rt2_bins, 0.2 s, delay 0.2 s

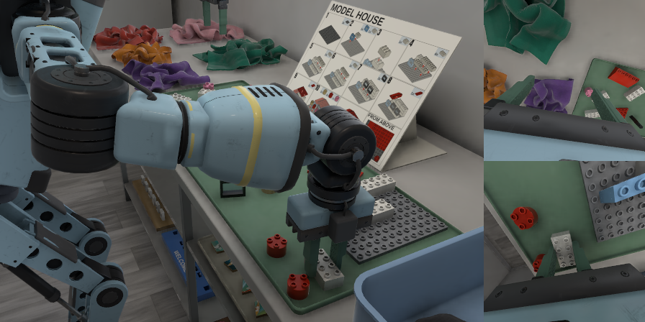R 354 -652 22, -1 0 -100, 99 -11 -1, 30. L 563 240 163, 0 0 -100, 0 -100 0, 110. Base. Camera 21 -1059 490, 38 78 -50, 90 -44 0

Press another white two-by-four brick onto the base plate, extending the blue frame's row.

0 130 129 144 127 127 126 254 128 128 128 128 128 128 0 128 128 128
